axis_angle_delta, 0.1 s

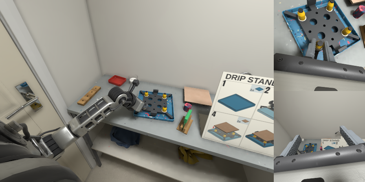R 396 -179 585, 86 48 -19, 49 -87 0, 110. L 519 266 50, 70 -20 -69, -27 -96 0, 21. Base. Head 33 38. Camera 112 47 501, 66 43 -61, 55 -84 0

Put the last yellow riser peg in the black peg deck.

right position: 0.0 0.0 0.0
left position: 0.0 0.0 -0.7; rotation: 0.65 0.73 0.21 0.2; gripper: 0.1
base: 0.0 0.0 0.0
head: -0.1 -0.1
